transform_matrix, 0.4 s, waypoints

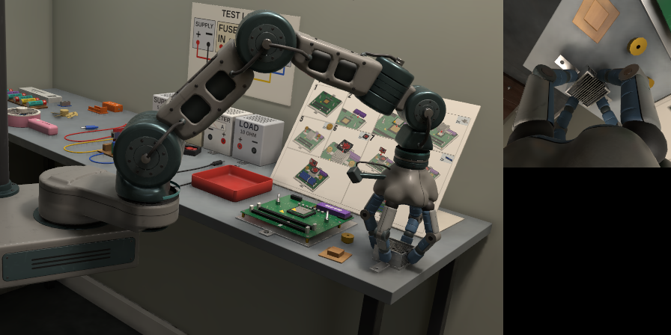R 545 -353 29, 0 0 -100, 94 33 0, 53, tips 0 -36 158, 37 0 158, 0 36 158, -35 0 158. Base. Camera -235 -1089 469, 50 81 -29, 86 -50 9
matrix: -0.330 0.944 0.004 0.545 0.944 0.330 0.001 -0.353 0.000 0.004 -1.000 0.029; gripper: 0.053; thumb: 0.000 -0.036 0.158; index: 0.037 0.000 0.158; middle: 0.000 0.036 0.158; ring: -0.035 0.000 0.158
base: 0.000 0.000 0.000

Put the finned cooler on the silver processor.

matrix: -0.231 0.972 0.048 0.545 0.972 0.233 -0.020 -0.351 -0.030 0.042 -0.999 0.083; gripper: 0.035; thumb: 0.000 -0.018 0.151; index: 0.012 0.000 0.148; middle: 0.000 0.010 0.147; ring: -0.012 0.000 0.148
